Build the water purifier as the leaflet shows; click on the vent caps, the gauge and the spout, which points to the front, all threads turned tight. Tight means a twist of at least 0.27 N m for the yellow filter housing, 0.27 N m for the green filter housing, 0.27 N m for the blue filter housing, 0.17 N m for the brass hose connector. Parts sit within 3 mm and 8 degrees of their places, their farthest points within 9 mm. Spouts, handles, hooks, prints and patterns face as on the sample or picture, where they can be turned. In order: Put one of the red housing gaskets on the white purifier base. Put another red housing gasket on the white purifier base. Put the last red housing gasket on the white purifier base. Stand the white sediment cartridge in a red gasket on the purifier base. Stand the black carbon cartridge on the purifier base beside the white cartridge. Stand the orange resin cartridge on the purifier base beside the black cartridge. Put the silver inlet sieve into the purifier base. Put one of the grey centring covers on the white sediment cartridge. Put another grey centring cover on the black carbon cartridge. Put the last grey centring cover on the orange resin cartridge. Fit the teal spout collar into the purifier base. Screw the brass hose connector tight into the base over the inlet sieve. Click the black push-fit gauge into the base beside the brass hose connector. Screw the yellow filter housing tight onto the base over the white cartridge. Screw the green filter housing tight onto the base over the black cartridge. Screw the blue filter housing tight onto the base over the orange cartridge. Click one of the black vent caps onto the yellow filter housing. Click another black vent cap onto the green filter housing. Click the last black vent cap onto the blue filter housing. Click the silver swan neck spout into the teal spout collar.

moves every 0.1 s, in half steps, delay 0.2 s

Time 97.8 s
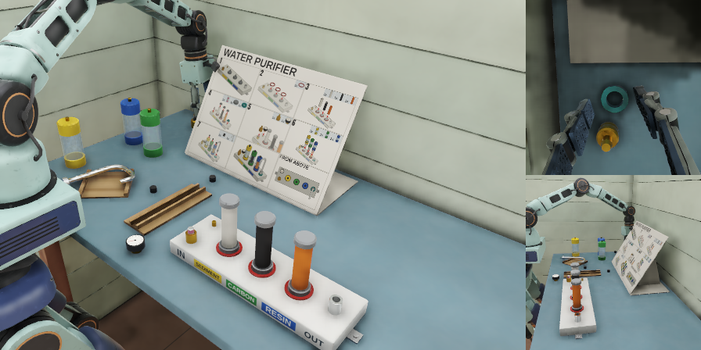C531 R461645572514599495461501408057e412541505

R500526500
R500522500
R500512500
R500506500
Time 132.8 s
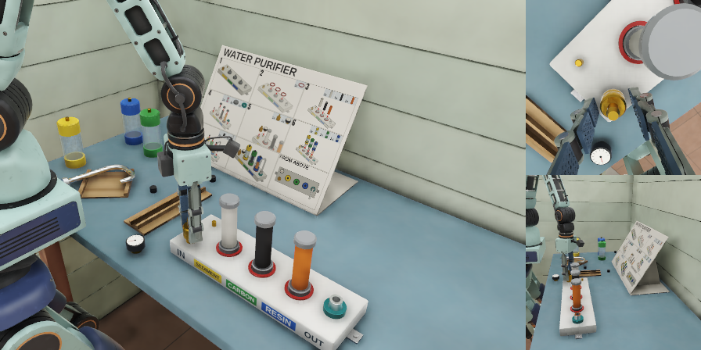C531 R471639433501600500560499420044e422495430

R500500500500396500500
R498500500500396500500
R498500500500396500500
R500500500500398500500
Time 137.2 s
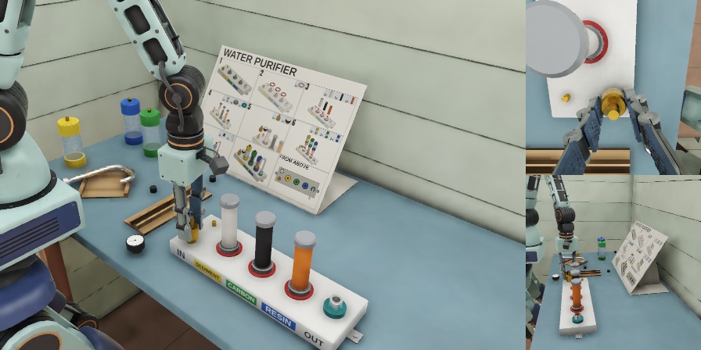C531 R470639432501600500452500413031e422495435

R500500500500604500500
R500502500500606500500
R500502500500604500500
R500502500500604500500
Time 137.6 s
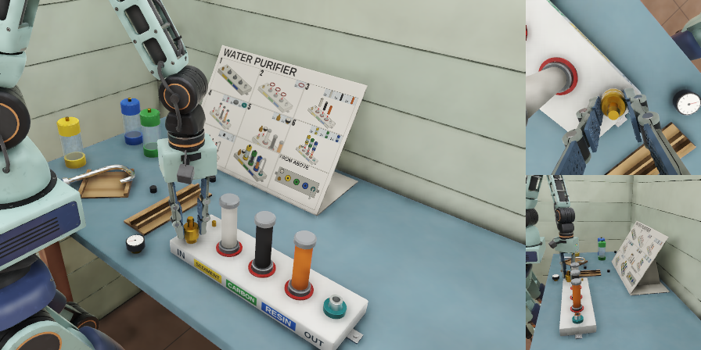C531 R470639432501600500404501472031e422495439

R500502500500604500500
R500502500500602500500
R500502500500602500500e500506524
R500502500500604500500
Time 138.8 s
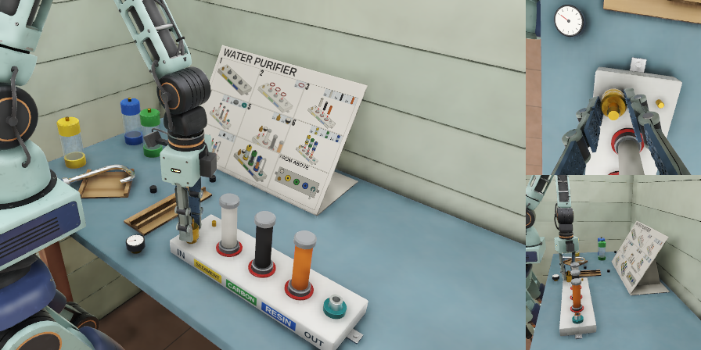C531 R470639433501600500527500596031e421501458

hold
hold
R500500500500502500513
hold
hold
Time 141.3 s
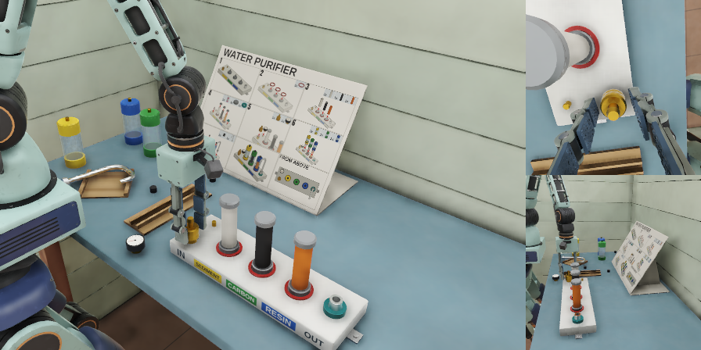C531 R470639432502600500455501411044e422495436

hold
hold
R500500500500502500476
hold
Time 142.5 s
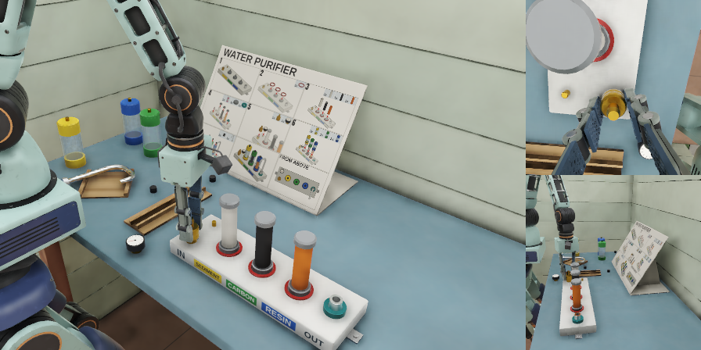C531 R470639432502600500466500406031e422495435

R500500500500608500500
R500500500502610500500
R500500500500608500500
R500500500500610500500
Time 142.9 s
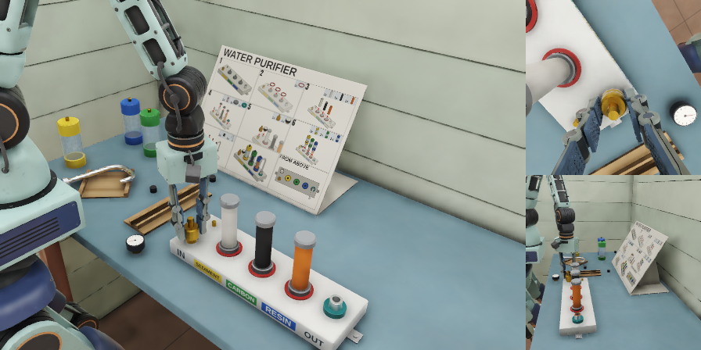C531 R470639432501600500410501456031e422495439

R500500500500610500500
R500500500500610500500
R500500500500608500500
R500500500500608500500
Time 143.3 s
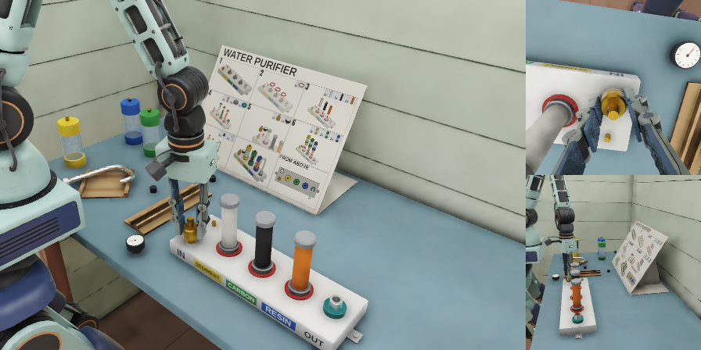C531 R470639432501600500411501545032e422497446

R500500500500608500500
R500502500500612500500
R500502500500602500500e499510530
R500500500500564500500
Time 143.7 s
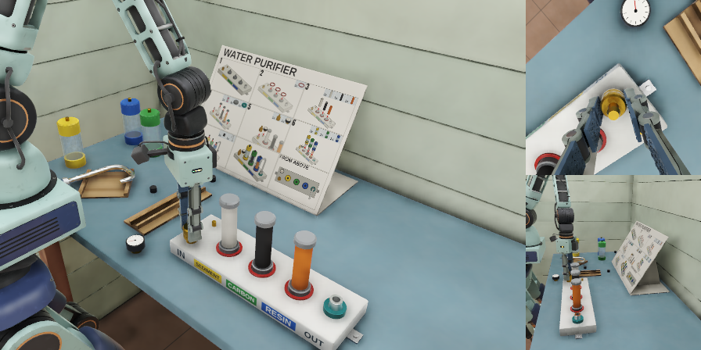C531 R470639432500600500462500592031e422498451

hold
R500500500498504500500
hold
hold
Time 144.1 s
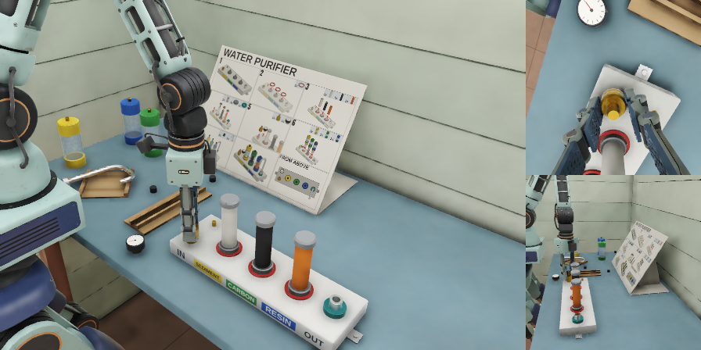C531 R470639432501600500498500600031e421500455

R500500500500500500513
hold
hold
hold
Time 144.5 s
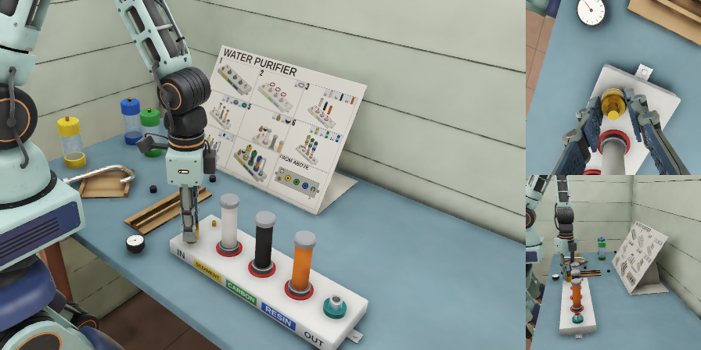C531 R470639433501600500499500600033e421500456

hold
R500490500
R500476500
R500460500
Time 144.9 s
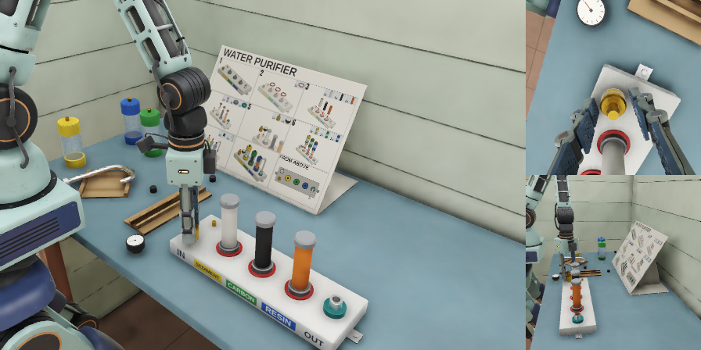C531 R470639432501600500499500600044e421500456

R500448500
R500442500
R498444500e457486490
R498456500e467494505
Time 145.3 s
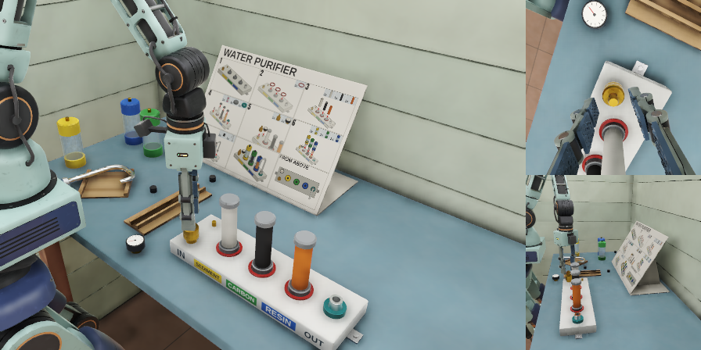C531 R470629432501600500499500600044e414496452

R500470502e477498504
R502484500
hold
hold
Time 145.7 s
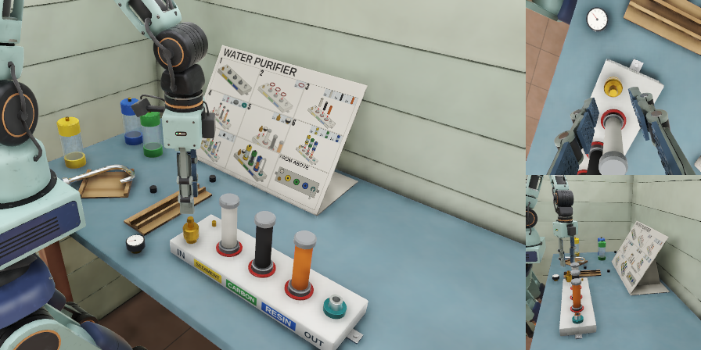C531 R470620433501600500499500600044e405494451

hold
B495500500
B483500500
B468499500
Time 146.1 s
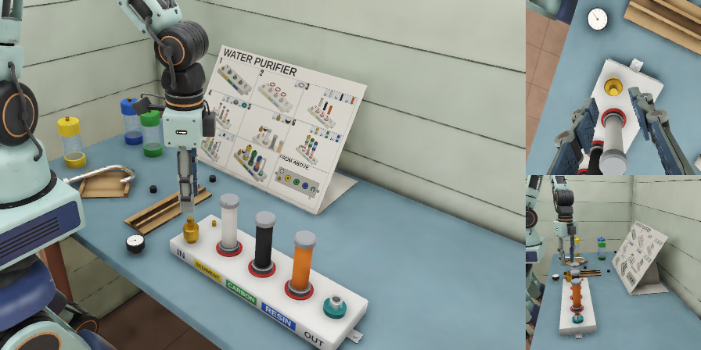C531 R470620432501600500499500600044e405494451

B459499500
R498500498 B460499500
B472500500
B488500500
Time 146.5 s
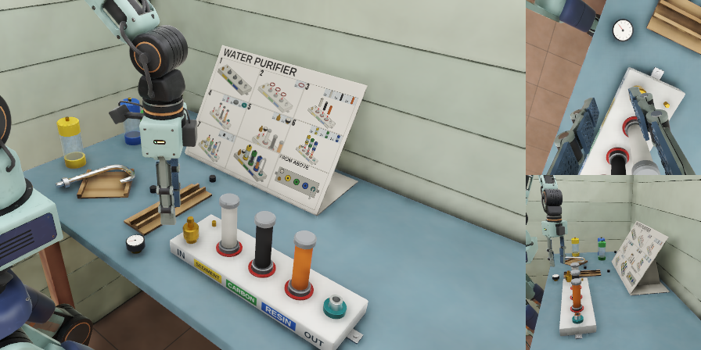C531 R460620419501600500499500600044e396494438

hold
hold
hold
hold
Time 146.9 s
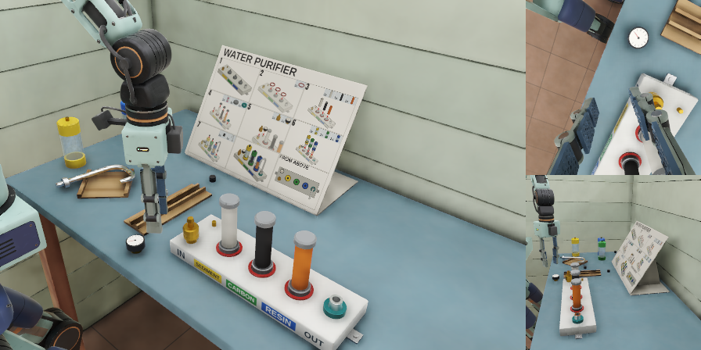C531 R459621417501600500499500600044e394494435

hold
R487504513498488502500e491502513
R473508525494476503511e479504524
R466514535491458505500e477504524
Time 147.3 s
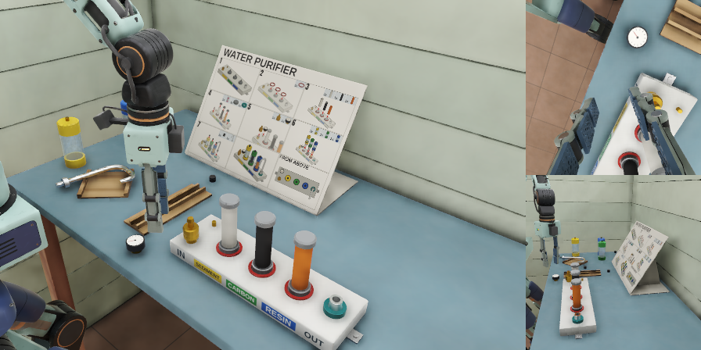C531 R458621418500600500496500600044e393494437

R464520535489442507500e484504516
R464526535487434511500e492506517
R464528533486430515500e500510524
R469532529488430517500
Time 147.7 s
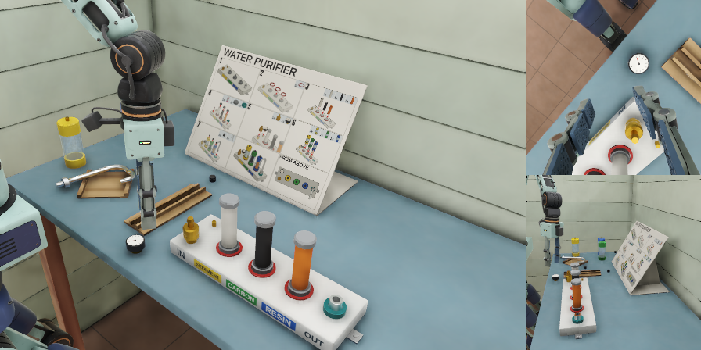C531 R450625426497599490457507590055e389495441

R471536527490430519500
R475546524492434519500
R480552520494444517500
R487548513497464512500
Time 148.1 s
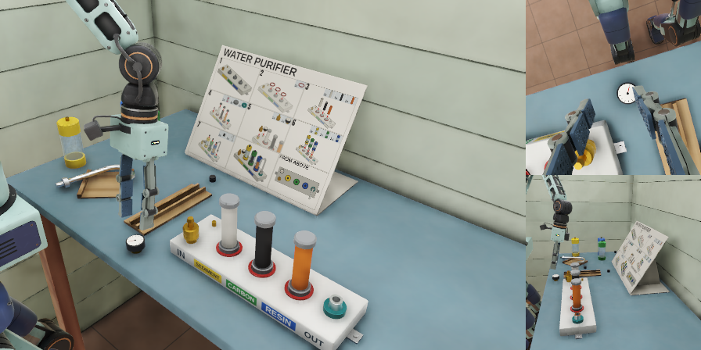C531 R444634432492597478416505555055e392499450

R495536506499484506500
R500518500
R500506500502500500500
hold
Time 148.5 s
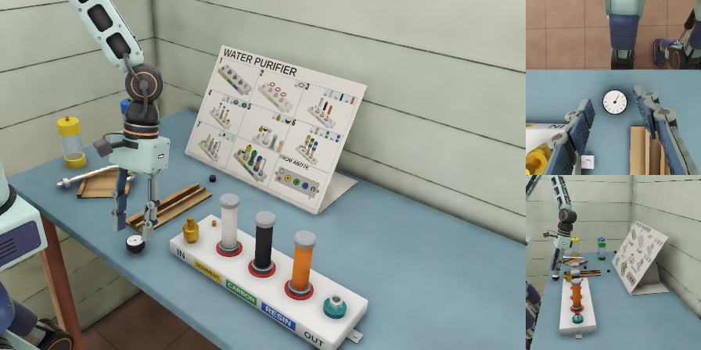C531 R442642434490596474408501539055e397504457

hold
R500506500
R500516500
R500526500
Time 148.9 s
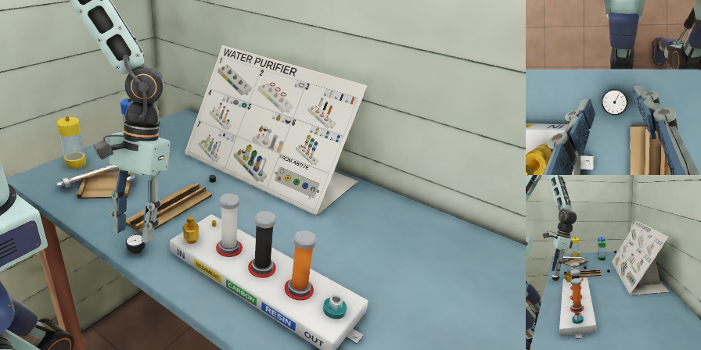C531 R442642434490596475408501539055e398504457

R500530500
R500524500
R500514500
R500506500
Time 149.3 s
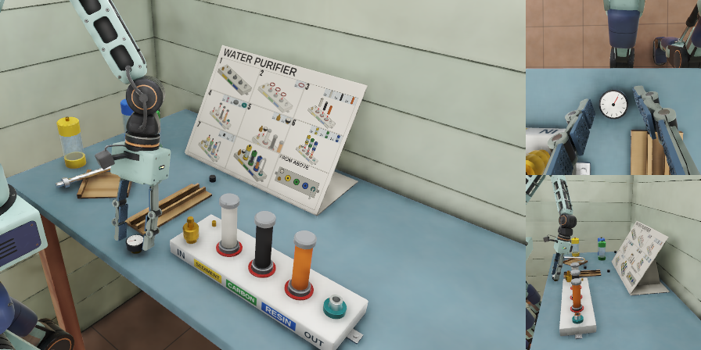C531 R442648434490596475408501539055e401507460

hold
hold
R500500500500500500472
hold
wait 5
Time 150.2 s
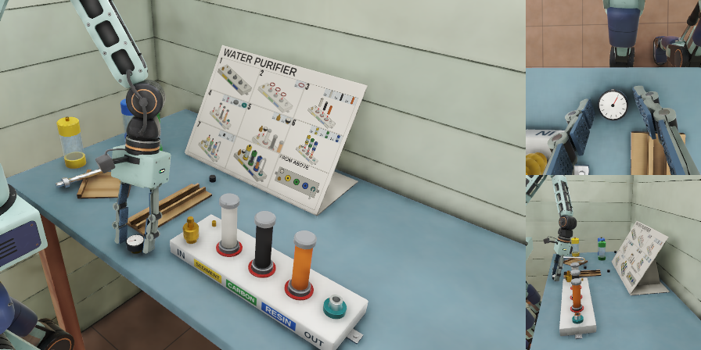C531 R442649434490596475408501539055e402508461

hold
hold
hold
hold
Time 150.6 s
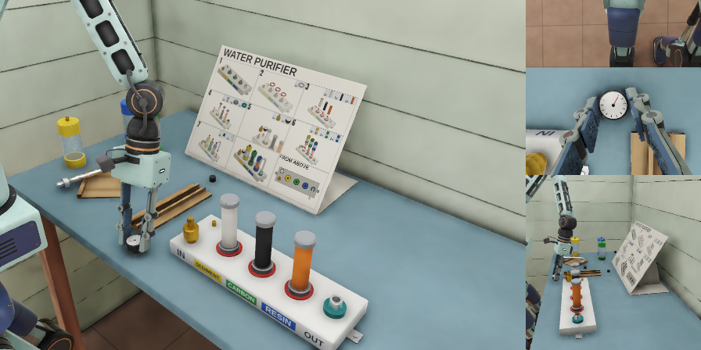C531 R442649434490596475408501539036e402508461

hold
R500482500
R502462500
R515444508500504500500
R533432515500510500500
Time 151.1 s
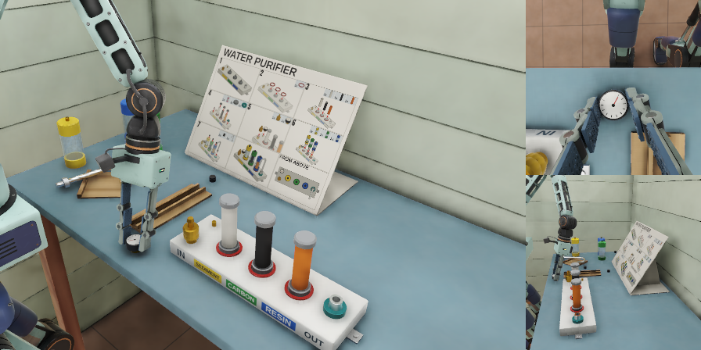C531 R442647434490596475408501539036e401507460

R550428523498514500500
R566434527498518500500
R579448530500520500500
R589464531500520500500
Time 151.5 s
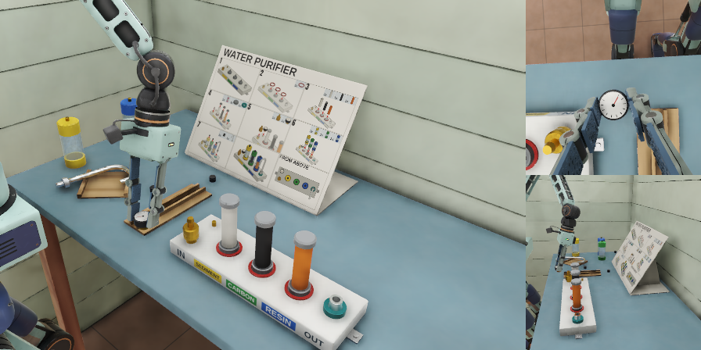C531 R448633437489596476411501545036e396502455

R596484528500520500500
R594506526500520498500
R581530518500516498500
R561546512500510498500
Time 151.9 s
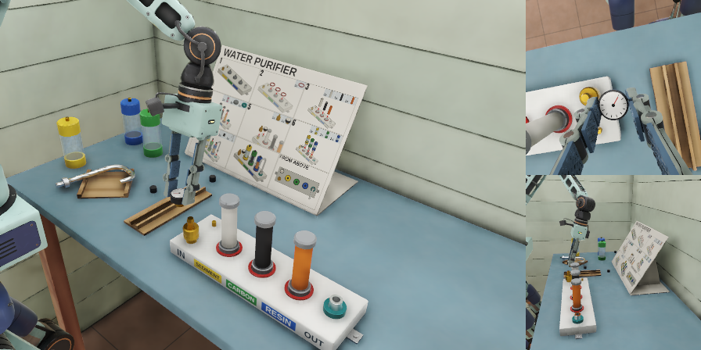C531 R467625443485596478419501558036e405508460

R535546508
R512534501
R502520500
hold
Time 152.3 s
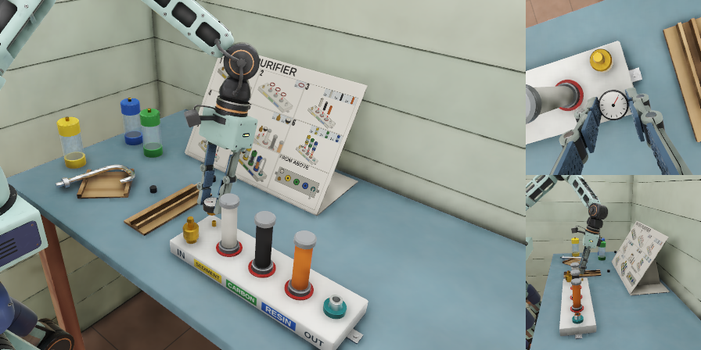C531 R480633446483596478424501565036e418519466

R500500500500502500500
hold
R500500500500500500500
hold
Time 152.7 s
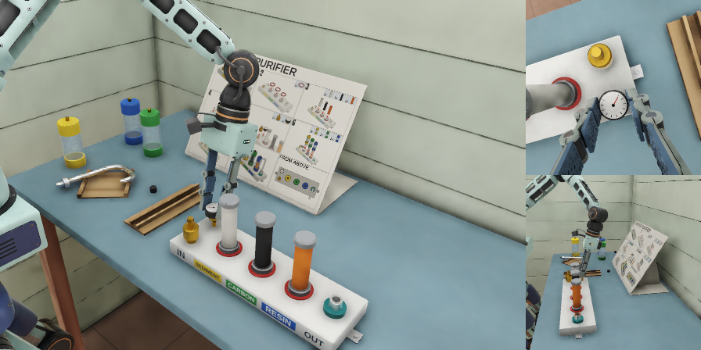C531 R481635446483596479424501565036e419520467

R500504500500498500500
R500508500500496500500
R500510500
R500508500
R500512500
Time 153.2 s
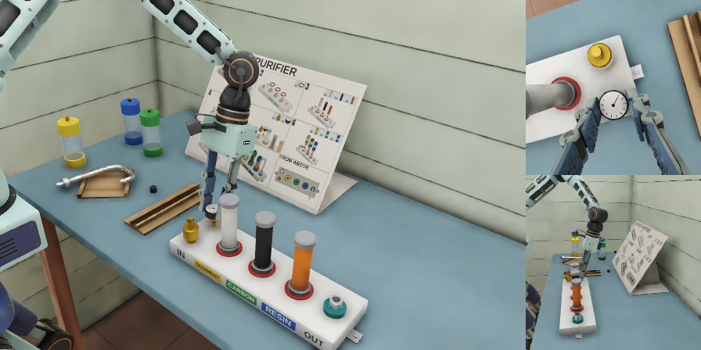C531 R481636446484596479423501564036e419521467

R498518500
R500516500
R500510500
hold
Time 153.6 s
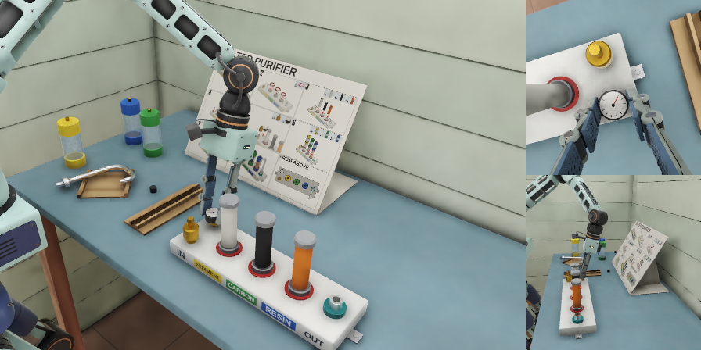C531 R481639446484596479423501564036e420522468

hold
R500508500
R500514500
R500518500
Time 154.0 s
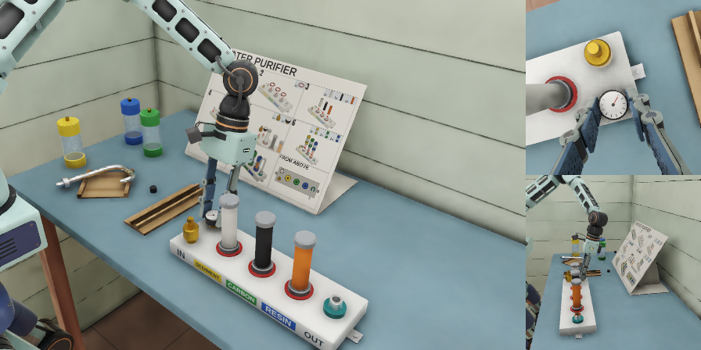C531 R481640446484596479423501564036e420523468

R500524500
R500526500
R500526498
hold
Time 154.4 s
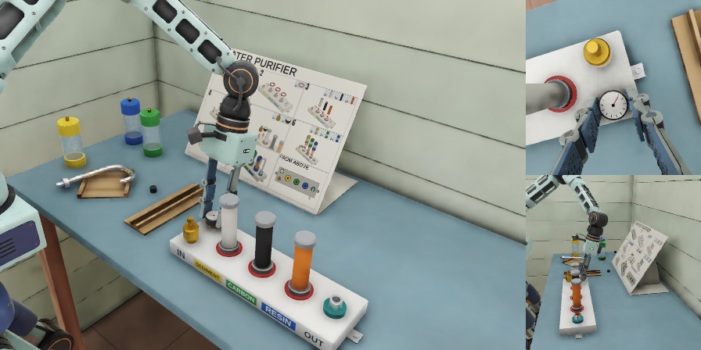C531 R481640446484596479423501564036e421523468

hold
R500516500
R500506500
R500500500
R500494500
hold
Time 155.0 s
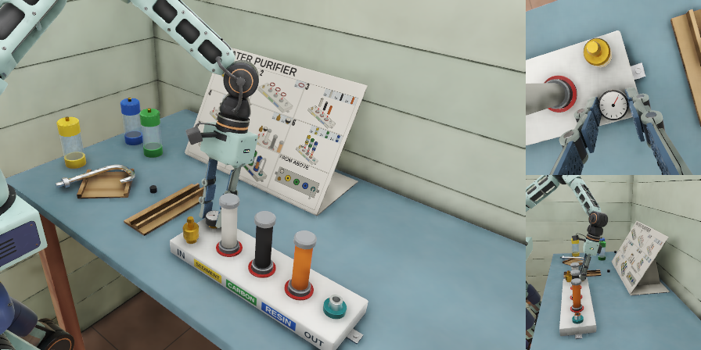C531 R481640446484596479423501564036e420523468

hold
R500494500500500500514
hold
hold
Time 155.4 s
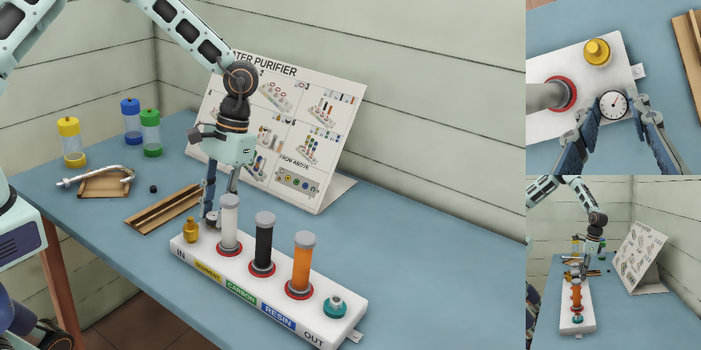C531 R481640446484596479423501564036e420523468

hold
R500490500
R500470498
R491450505502492502500
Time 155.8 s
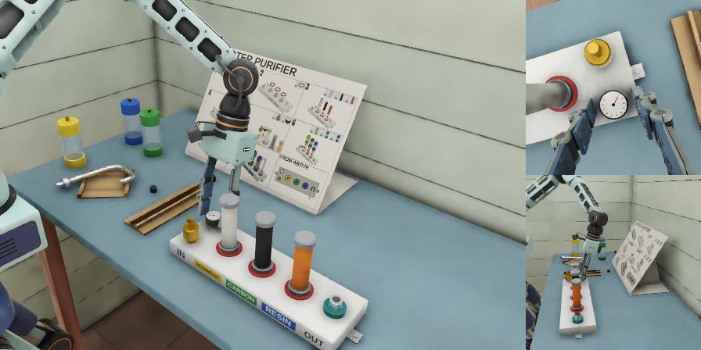C531 R481639446484596479423501564050e420522468

R476434518506480505500
R457430532507466507500
R435436544511450507500
R422450554513438509500
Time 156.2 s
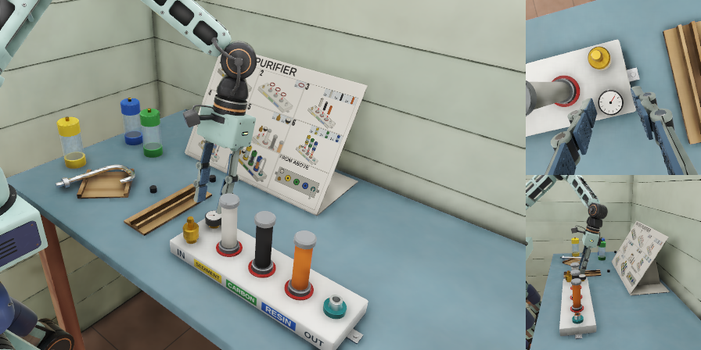C531 R477627449484597480417498556050e411513462

R416460558515430512500
R420468556515428512521
R422472552515426512500
R429476549513426509500
